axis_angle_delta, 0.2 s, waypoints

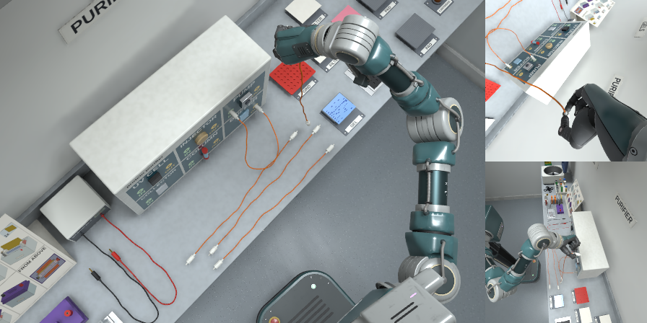R 642 -293 541, 65 -46 -60, 28 88 -38, 3, tips 17 34 107, 18 57 109, 7 46 63, -10 43 56, -22 42 50. Base. Camera 292 161 1483, 20 -19 -96, -66 -76 1

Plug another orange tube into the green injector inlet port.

position: 3.2 -3.7 -0.5; rotation: -0.48 -0.85 -0.21 0.5; gripper: 0.0; thumb: 0.2 2.3 -1.5; index: 0.6 -2.2 -1.8; middle: 0.0 -0.1 0.0; ring: 0.0 0.0 0.0; little: 0.0 0.0 0.0
base: 0.0 0.0 0.0
